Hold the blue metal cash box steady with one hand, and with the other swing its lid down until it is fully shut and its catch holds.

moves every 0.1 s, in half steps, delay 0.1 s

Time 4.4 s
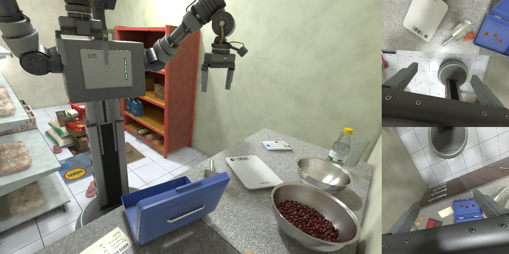C524 R418521416500600500582500558110e351437418 L529539431500600500418500442110e516464494

hold
R504504496501502499500 L499504499
R512508487503508497494e508516470 L497510497497504500496
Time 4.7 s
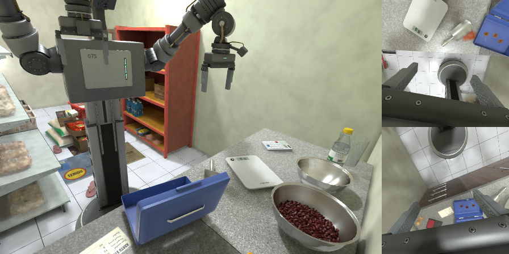C524 R418521416500600500582500558110e351437418 L529539431500600500418500442110e516464494

R525518472503516494500e516524452 L494522492493506499500
R537526456505522491495 L492532485490510499496
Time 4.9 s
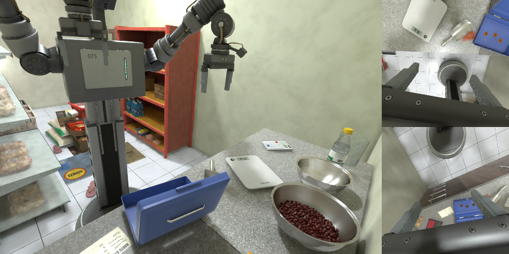C524 R420522414502600501584498555104e351439415 L528540431500600499418499443106e517464494

R547532445507528490500 L490544481489514498500
R552538439508532488495 L488554478484516497495
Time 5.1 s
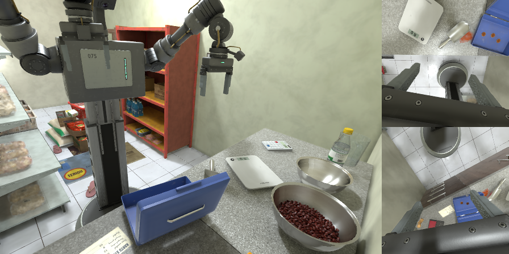C524 R424525409505600503588494547099e354442410 L527544429501600495415498447102e519466495

R555538439506534487500 L482560475481518497500
R556538438508534485495 L482562475480520498496
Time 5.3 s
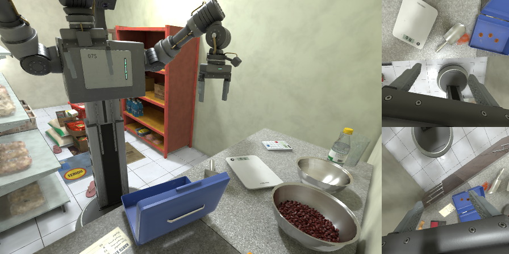C524 R430529403509599505593490537094e357445405 L526550427502599489412496452097e522469496

R558538436508534485500 L482564475480520498500
R556540435508534485495 L480564474481520497495
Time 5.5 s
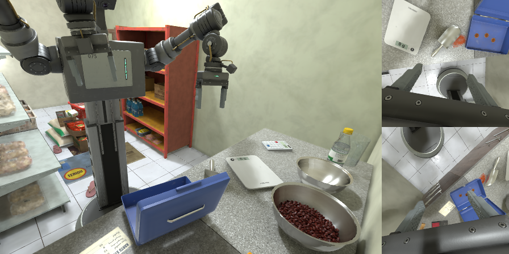C524 R435532397515599506596484525089e360449399 L524556425501598483409494459093e526473498

R555540433508534485500 L480564474481520497500
R553538435508534485495 L482562475481520497496
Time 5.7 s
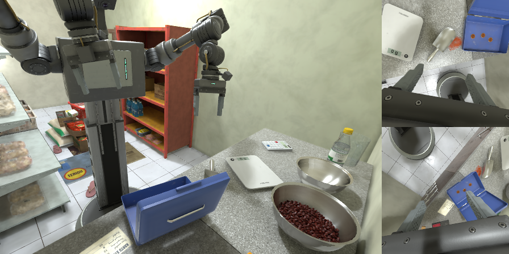C524 R441537390520598507597479513084e362454394 L522563422501597476406493466088e529478498

R555536436508534485500 L482562475480520495500
R555536436506534487495 L480562474479520497496
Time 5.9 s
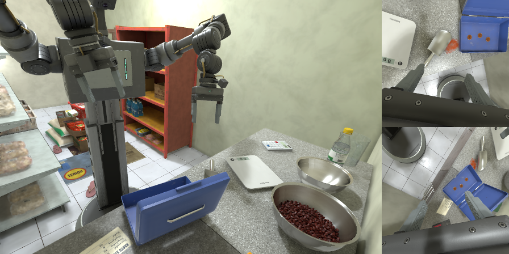C524 R447541383526596507597474500079e365459390 L520569419501595470404492473084e532482498

R556538435506534487500e530544470 L482562475480520498500
R556538435508534485495e530546473 L482562475481520497495
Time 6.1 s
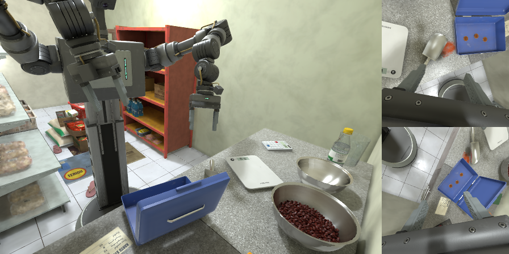C524 R452544377530595506595470488074e368464386 L518576416499593463402492480080e534488498

R556538435508534485500 L480564477481520497500
R555536433508534485495 L479562476481518497496e515554495
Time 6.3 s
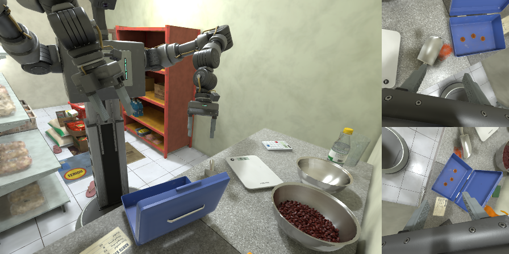C524 R458548370536593505591466476069e371469383 L516582414498590457401492488075e536493497

R555536433508534485500 L479560476481518497500e512552492
R556536435508534485495 L479562476480520498495e514558496
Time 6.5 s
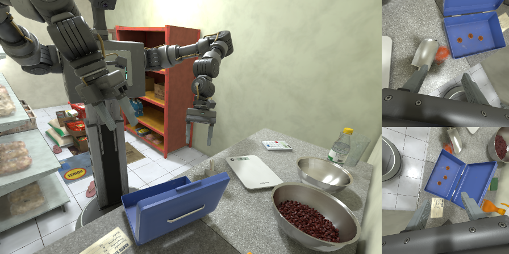C524 R464552363541591503586463464064e374474380 L514589411496588452400493495071e538498497

R556536435506534487500 L480562477480520498500e514564499
R556536435506534487495 L482562478481520497496e510564495
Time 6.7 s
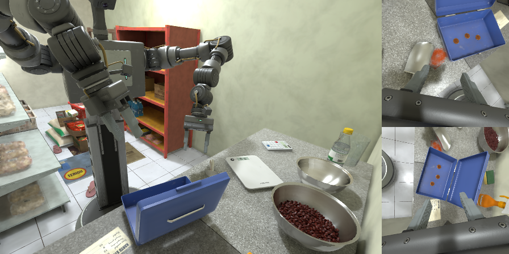C524 R469556356545589501579461453059e378480378 L512595409493584446400493503066e539504496

R556536435508534485500 L480562477481520497500e511578502
R556536432508534485496 L480560477480520495497e510586504
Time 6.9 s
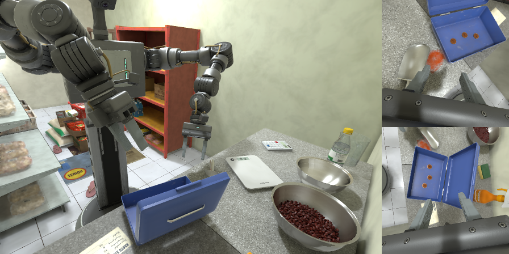C524 R475560349549587498571459443054e382486377 L510601406490581442401495510062e540511495

R553536435506532487500 L483554480481516497500e507576507
R549534439506532487500 L485544484486514498500
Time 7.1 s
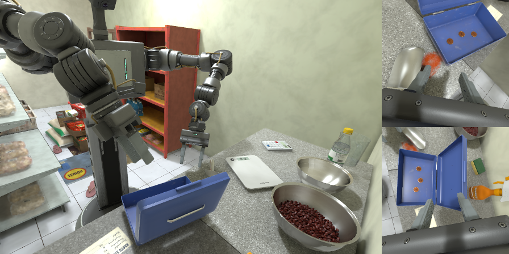C524 R481564342552585494562458433050e386492376 L508607404487577437402497517059e541519496

R540526453505526488500 L488532489490512499500
R529516467502518491500 L490522491493508499500
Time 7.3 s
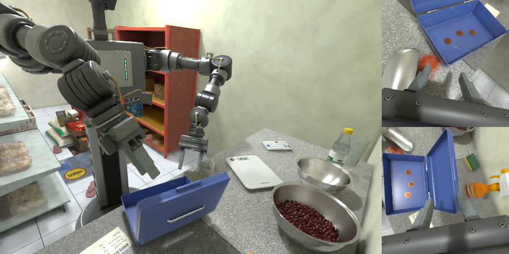C524 R485568336555583490552457426050e392498376 L507612402485574435402499522059e541525496

R517506481501510496500 L494514495494504500500
L496506499497502500500
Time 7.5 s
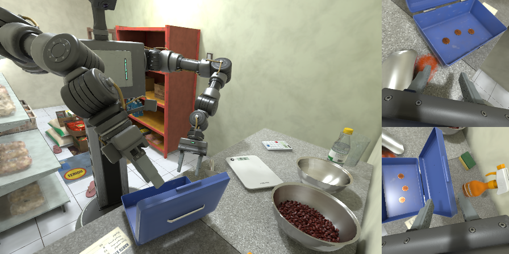C524 R488569333556582488547457423050e395503377 L506614401483573433403500524059e541528495

hold
hold
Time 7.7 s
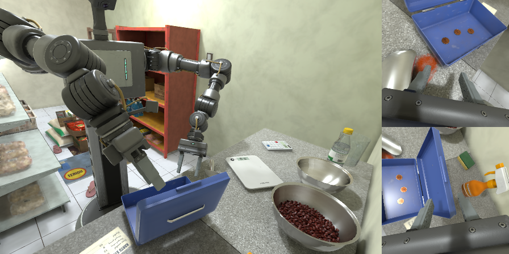C524 R489569333556582488546457422050e397504378 L506615401483572433403500525059e541530496

L500498500
hold
R500500500 L500500500500500500497
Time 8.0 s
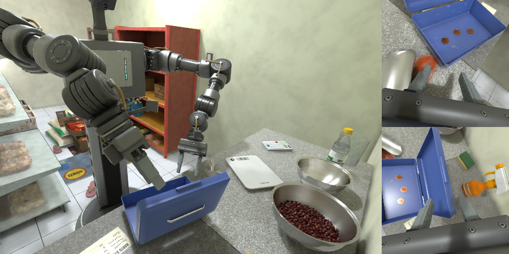C524 R489569333556582488546457423050e396504378 L506614401483572433403500525059e541529496

L498502496
L497506489
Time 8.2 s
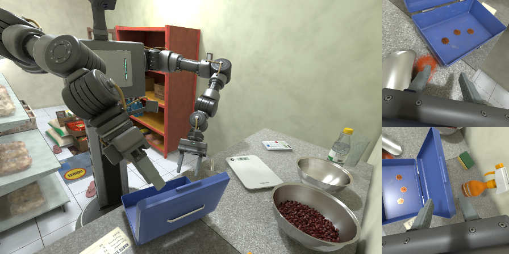C524 R489569333556582488546457423050e396504378 L506614401483572433403500525059e541529496

L493512478
L491516468500500500497
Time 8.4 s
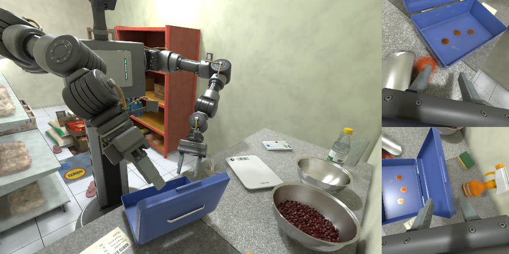C524 R489569333556582488546457423050e396504378 L506615400483572433403500525056e541530495

L491516465
L493514472500500500497
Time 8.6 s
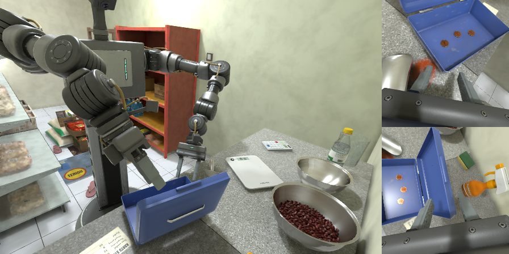C524 R489569333556582488546457423050e396504378 L505617396482572433403500525053e539532492

L495508485
L498504496500500500497
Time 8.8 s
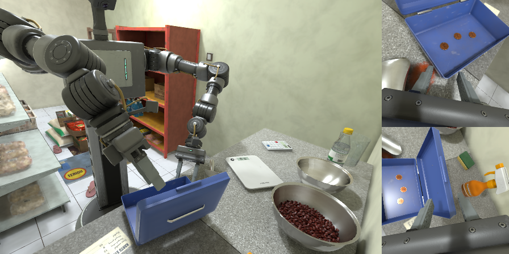C524 R489569333556582488546457423050e396504378 L504618394482572433403500525050e538533489

hold
hold
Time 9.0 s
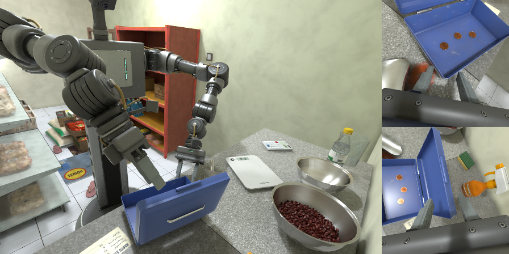C524 R489569333556582488546457423050e397504378 L504619394482572433403500525048e538533488

hold
R504506498
R510514498
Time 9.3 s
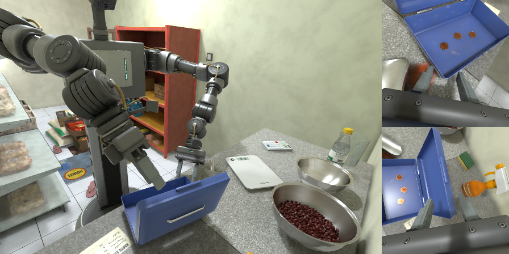C524 R489569333556582488546457423050e397504378 L504619394482572433403500525048e538533488

R515526498
R521534495
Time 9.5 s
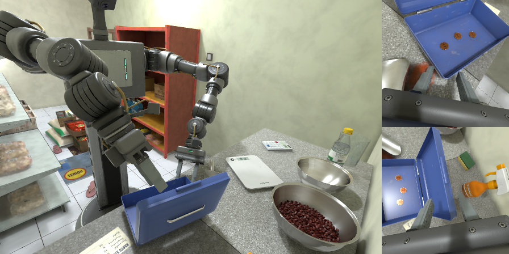C524 R490571333556582488546457423050e398505378 L504619394482572433403500525048e538533488

R524536494
R525536496
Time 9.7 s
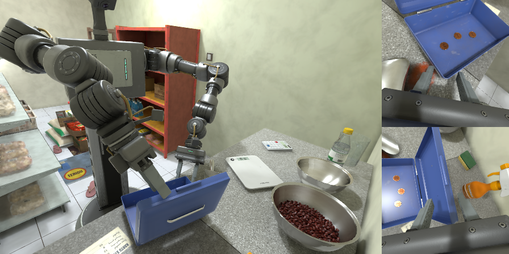C524 R492575332556582488546457423050e401508380 L504619394482572433403500525048e538533488

R520528496
R513520498499502499492
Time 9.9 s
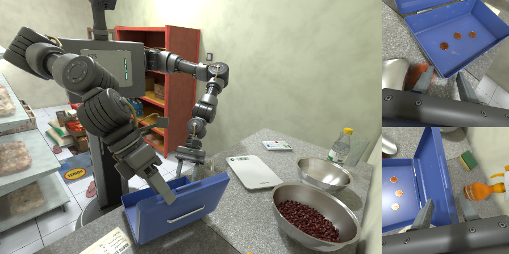C524 R495578332556582488546457423050e405512382 L504619394482572433403500525048e538533488

R502508504
R492500515499500499485
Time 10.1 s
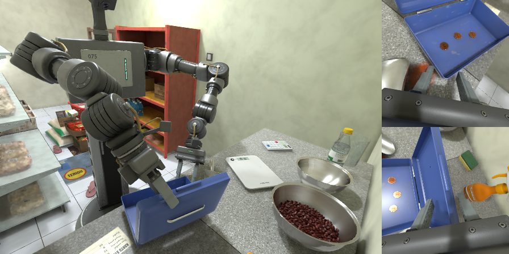C524 R496580332556582487546456423043e407515383 L504619394482572433403500525048e538533488

R482492526497500497500
R474494541494500497500
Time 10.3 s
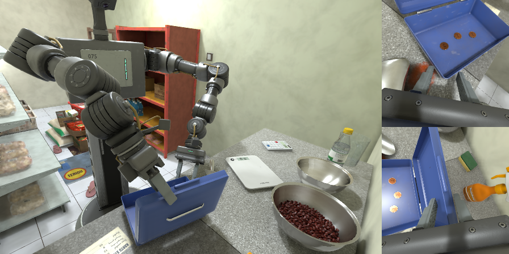C524 R495579333557581486545455423035e405513381 L504619394482572433403500525048e538533488

R467494554493500496500
R462498563493498496500
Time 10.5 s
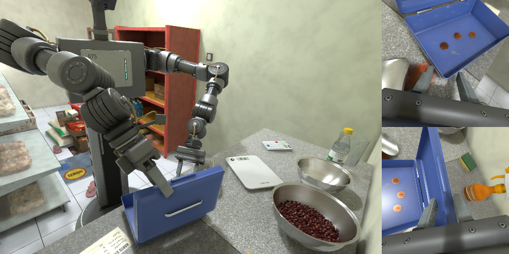C524 R493577338559579483544452424035e398509378 L504619394482572433403500525048e537533488

R461504564493498496500
R461510564493500496500
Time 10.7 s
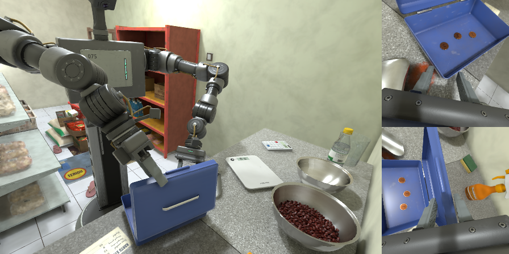C524 R489576344560578481544448426035e391505374 L504619394482572433403500525048e538534488

R464514561491500495500
R465520560490500493515
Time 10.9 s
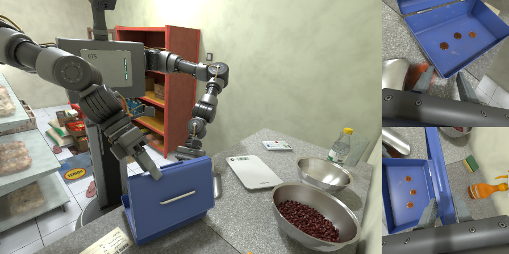C524 R485578350561576478542445428035e385503372 L504619394482572433403500525048e538533488

R468530557491498495500
R469540553491498495500
